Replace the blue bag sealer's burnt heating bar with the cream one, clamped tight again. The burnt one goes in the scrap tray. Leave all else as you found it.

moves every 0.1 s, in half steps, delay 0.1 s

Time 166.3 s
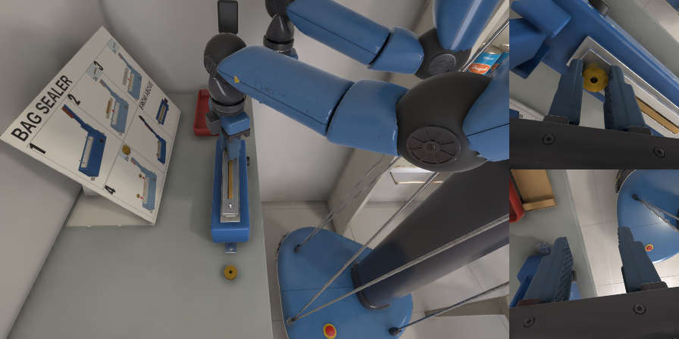C549 R518595396500600500600500504046e593548368 L492606355500600505532505406024e550536298

L500500500502606507500
L500500500502606507500
L500500500502606507500
L500500500500606506500
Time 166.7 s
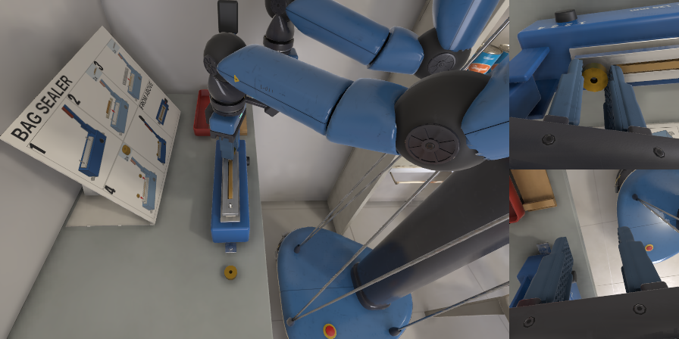C549 R518596396500600500600500504046e593548368 L492606355500600505464505407024e550536298

L500500500500606506500
L500500500500606506500
L500500500499606507500
L498500499499606507500
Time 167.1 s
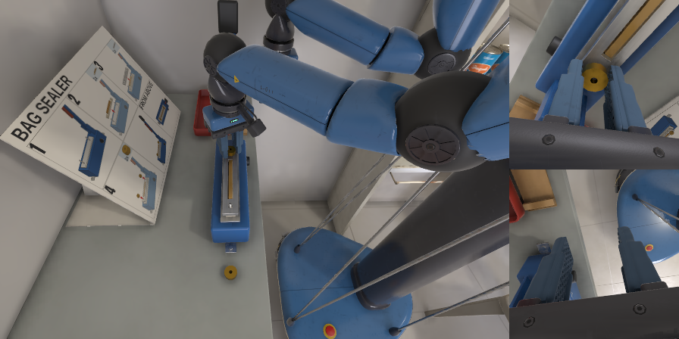C549 R518596396500600500600500504046e593548368 L492606356501600506404502472024e550536298

L498500499499606507500
L498500499501606508500
L498500499501606508500
L498500499501606508500
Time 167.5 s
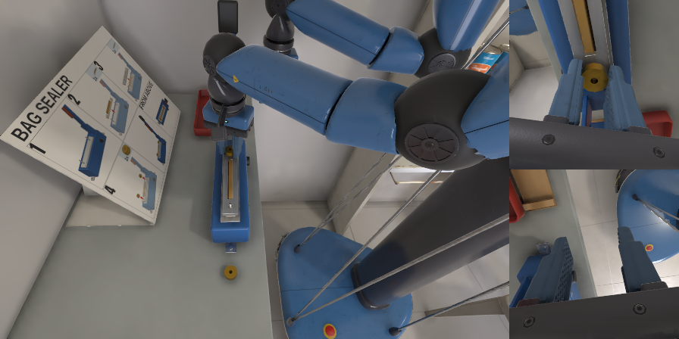C549 R518596396500600500600500504046e593548368 L492606356501600505409499541024e549535298

L498500499501606508500
L498498499502606510500
L498498499504598508514
L497498500503560505508
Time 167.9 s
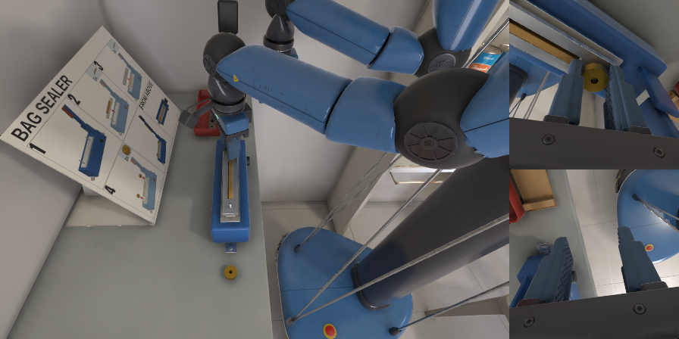C549 R518596396500600500600500504046e593548368 L492606355501600504467496594024e549535299

L497498500502520504500
hold
L497498500503500503500
L500500500
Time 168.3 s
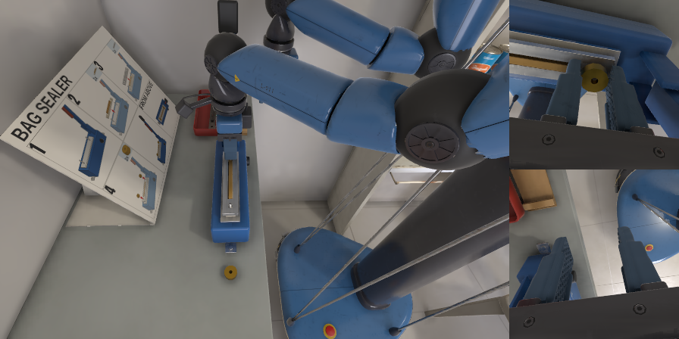C549 R518595396500600500600500504046e593548368 L492606355500600504494496600032e550535298

L502502501501492498500
L502500501500454497500
L500498500501414496500
L501500498501398496500
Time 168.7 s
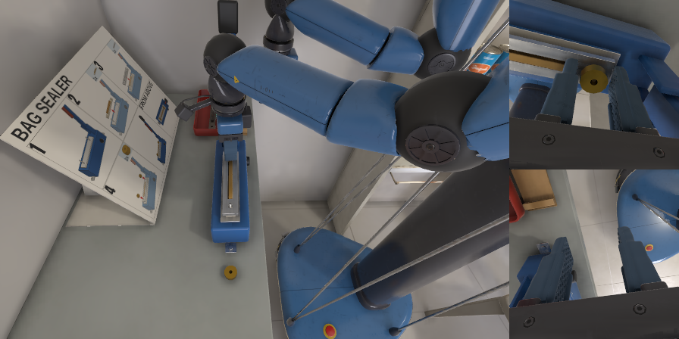C549 R518596396500600500600500504046e593548368 L492606355500600505470495595032e550536298

L501500498500396494500
L500498500500394494500
L500498500500394494500
L502500501501394496500
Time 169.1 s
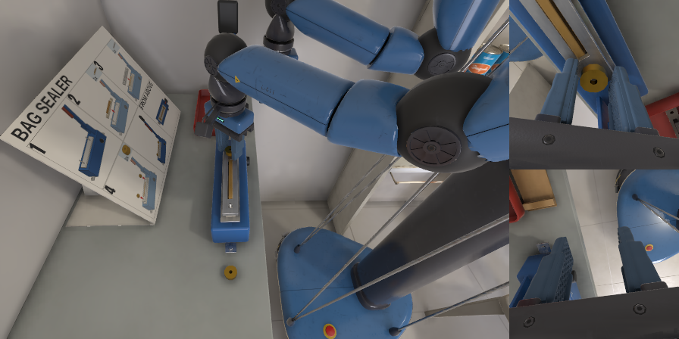C549 R518595396500600500600500504046e593548368 L492606355500600505416497553032e550536298

L502500501501396496500
L500500500501394493500
L500498500501394493500
L500498500500394494500
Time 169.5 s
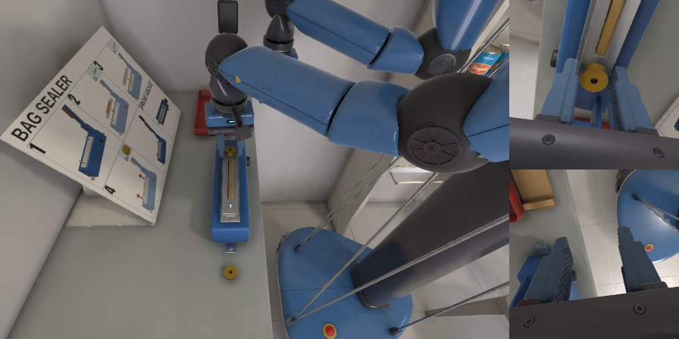C549 R518595396500600500600500504046e593548368 L492606355500600505403501476032e550536298

L500500500500394494500
L500500500501394496500
L500500500501396496500
L501500498502396494500
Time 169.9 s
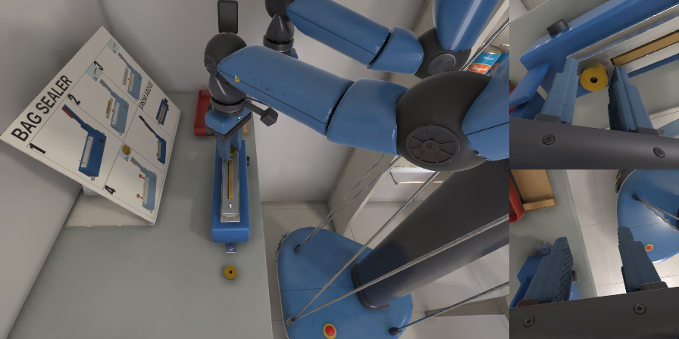C549 R518596396500600500600500504046e593548368 L492606355499600505460504409032e550536298

L500498500502394494500
L500498500500394494500
L500498500500402494500
L500500500501438496500
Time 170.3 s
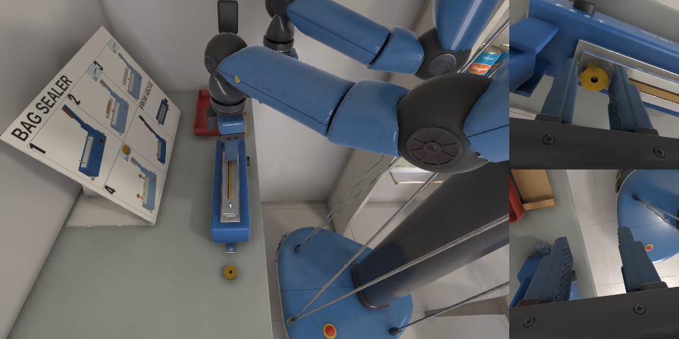C549 R518595396500600500600500504046e593548368 L492606355500600505537505407032e550536298

hold
hold
L501500498500500500468
hold
hold
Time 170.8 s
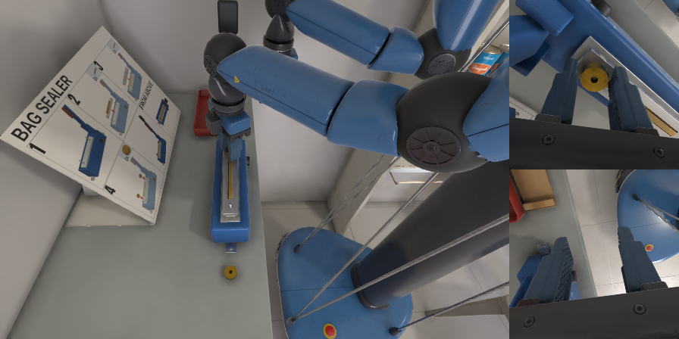C549 R518596396500600500600500504046e593548368 L492606355500600505554505416032e550536298

hold
hold
hold
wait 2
L500500500500546503500
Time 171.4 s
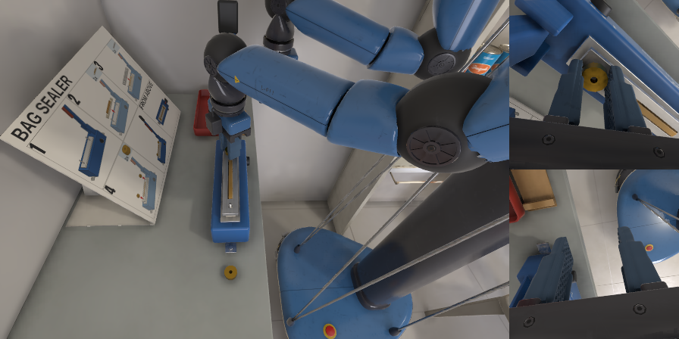C549 R518596396500600500600500504046e593548368 L492606355500600505554505416024e550536298

L500500500500590506500
L500500500499604507500
L500500500501606508500
L500500500502606507500
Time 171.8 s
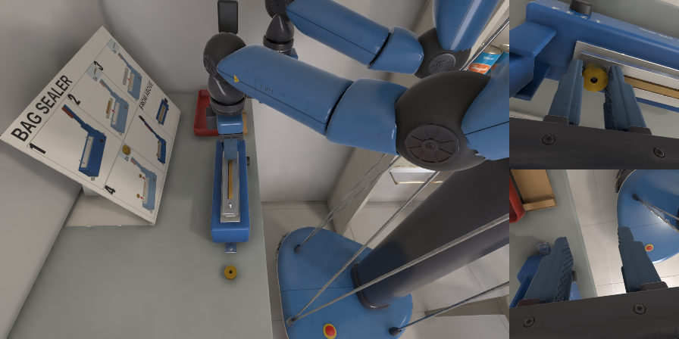C549 R518596396500600500600500504046e593548368 L492606355500600505503505400024e550536298

L500500500500606506500
L500500500500606506500
L500500500500606506500
L500500500500606506500
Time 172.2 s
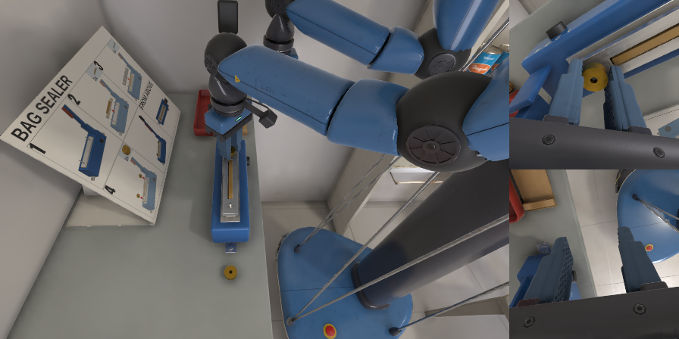C549 R518595396500600500600500504046e593548368 L492606355500600505430504429024e550536298

L500500500499606507500
L500500500499606507500
L498500499499606507500
L498500499499606507500
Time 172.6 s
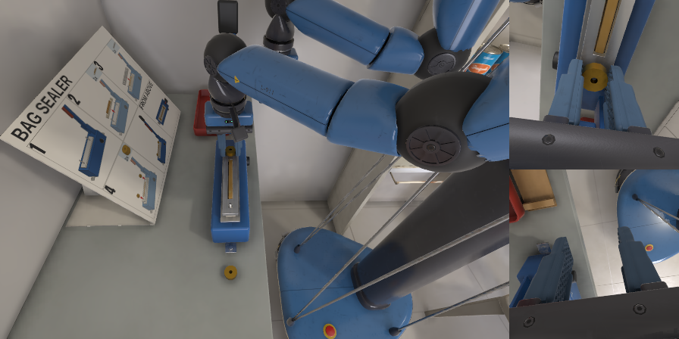C549 R518596396500600500600500504046e593548368 L492606356501600505401500512024e549536298

L498500499501606508500
L498500499501606508500
L498498499501606508500
L498498499502606510500
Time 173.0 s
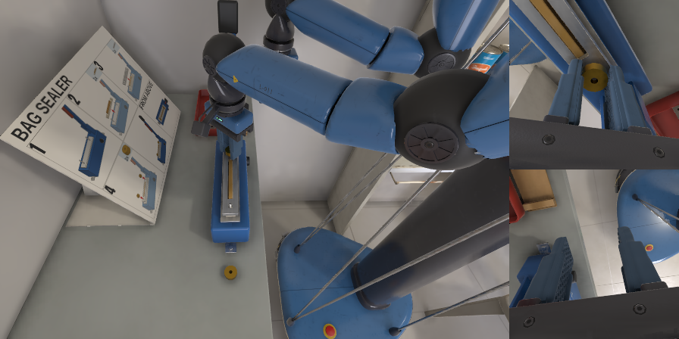C549 R518596396500600500600500504046e593548368 L492606355501600504440497580024e549535299

L498498499504598508515
L499498502503560505508
hold
L500500500503504503500
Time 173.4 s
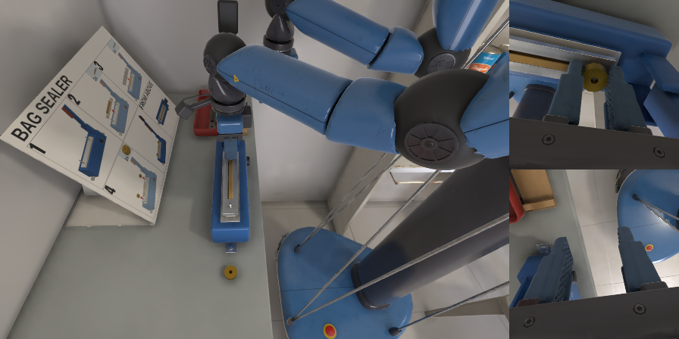C549 R518596396500600500600500504046e593548368 L492606355501600504492496600031e549535299

hold
hold
L500500500500492500500
L500500500500454497500
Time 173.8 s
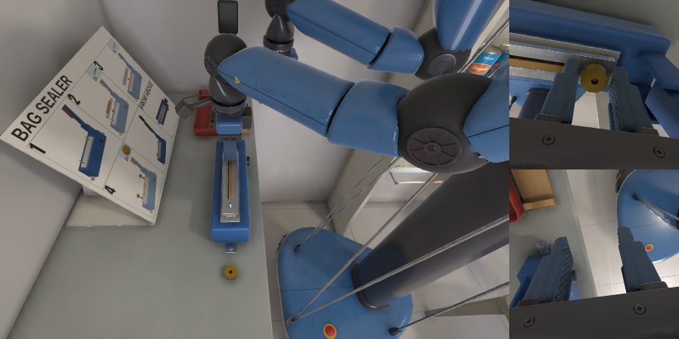C549 R518595396500600500600500504046e593548368 L492606355500600506494494600032e550536298

L500498500500414494500
L500498500500398494500
L500500500501394496500
L502500501501394496500
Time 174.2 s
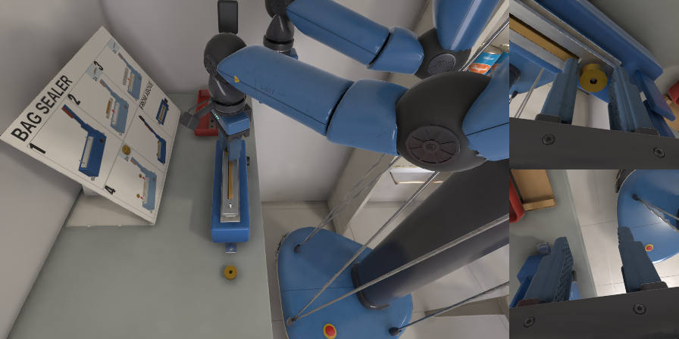C549 R518596396500600500600500504046e593548368 L492606355500600505444496583032e550536298

L503500500501394493500
L500500500501394493500
L498500499500396494500
L500498500500394494500
